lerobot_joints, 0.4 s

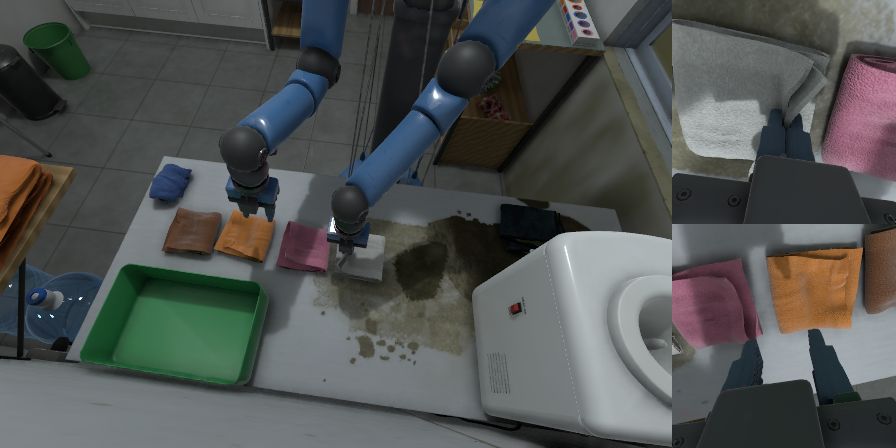R joints 13 13 95 -5 -107 -15, 501 -335 911, 0 -8 -100, 0 -100 8, 45. L joints -39 42 24 -1 -68 37, 505 -120 788, 0 3 -100, -4 -100 -3, 5. Torso joints 753. Base. Camera 823 -121 1540, -45 -5 -89, -15 99 2
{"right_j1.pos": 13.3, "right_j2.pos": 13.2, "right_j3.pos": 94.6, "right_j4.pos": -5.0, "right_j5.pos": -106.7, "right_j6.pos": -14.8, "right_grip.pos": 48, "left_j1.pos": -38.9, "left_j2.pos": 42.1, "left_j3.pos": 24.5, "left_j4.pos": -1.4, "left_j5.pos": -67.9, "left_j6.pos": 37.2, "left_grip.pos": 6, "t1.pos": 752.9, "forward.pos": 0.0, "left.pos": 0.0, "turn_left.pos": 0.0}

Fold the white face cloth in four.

{"right_j1.pos": 13.4, "right_j2.pos": 13.1, "right_j3.pos": 94.7, "right_j4.pos": -5.0, "right_j5.pos": -106.7, "right_j6.pos": -14.9, "right_grip.pos": 48, "left_j1.pos": -39.0, "left_j2.pos": 43.2, "left_j3.pos": 22.2, "left_j4.pos": -1.4, "left_j5.pos": -66.8, "left_j6.pos": 37.4, "left_grip.pos": 39, "t1.pos": 753.0, "forward.pos": 0.0, "left.pos": 0.1, "turn_left.pos": 0.0}
